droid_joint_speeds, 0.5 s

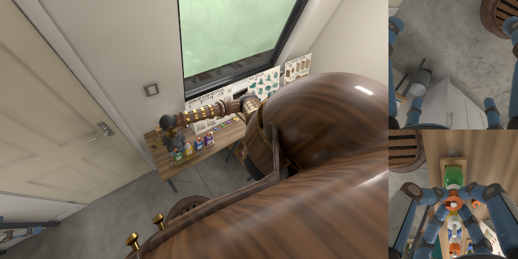R joints 56 63 -110 129 57 -94 128, 460 -157 975, -1 -2 -100, 63 -78 1, 26, tips 0 -23 178, 25 0 179, 1 23 179, -21 0 178. L joints -75 -66 103 137 82 -115 117, 366 515 1193, 0 0 -100, 0 -100 0, 195, tips 0 110 179, 110 0 179, 0 -110 179, -110 0 179. Torso joints 499. Base. Head -35 55. Camera 94 -39 1733, 47 -33 -82, -57 -82 0

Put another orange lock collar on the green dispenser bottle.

[-0.01, 0.01, -0.03, -0.01, -0.01, 0.03, 0.01, 0.85, 0.000, -0.014, 0.006, 0.027, -0.001, 0.011, -0.001, 0.026, 0.012, -0.025, -0.001, 0.011, 0.00, 0.00, 0.00, 0.00, 0.00, 0.00, 0.00, 0.00, 0.000, 0.000, 0.000, 0.000, 0.000, 0.000, 0.000, 0.000, 0.000, 0.000, 0.000, 0.000, -0.001, 0.000, 0.000, 0.000, 0.00, 0.00]
